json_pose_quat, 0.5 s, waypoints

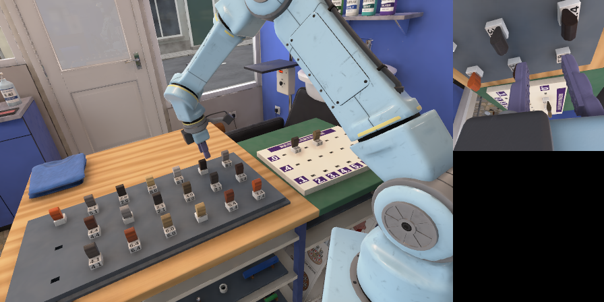R 546 -213 123, -11 -14 -98, 76 -65 1, 34. Base. Camera 178 362 495, 41 -78 -48, -91 -41 -10
{"arm": {"position": [0.546, -0.213, 0.123], "rotation": [0.041, 0.906, 0.415, -0.077], "gripper": 0.034}, "base": [0.000, 0.000, 0.000]}

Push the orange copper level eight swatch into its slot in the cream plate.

{"arm": {"position": [0.646, -0.101, 0.119], "rotation": [0.134, 0.688, 0.701, -0.131], "gripper": 0.033}}
